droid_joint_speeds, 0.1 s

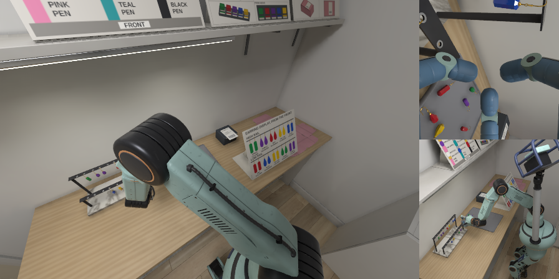R joints -34 42 110 63 -57 11, 575 192 139, 86 -30 -42, 14 -64 75, 24, tips 0 -21 132, 17 10 133, -17 10 133. Torso joints 284. Base. Camera 42 167 739, 61 -38 -70, -53 -85 0

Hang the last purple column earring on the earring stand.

[0.35, -0.25, 0.38, -0.86, 0.50, -1.05, 0.83, 0.000, 0.000, 0.000, 0.000, 0.000, 0.000, 0.000, 0.000, 0.000, 0.000, 0.000, 0.000, 0.00]
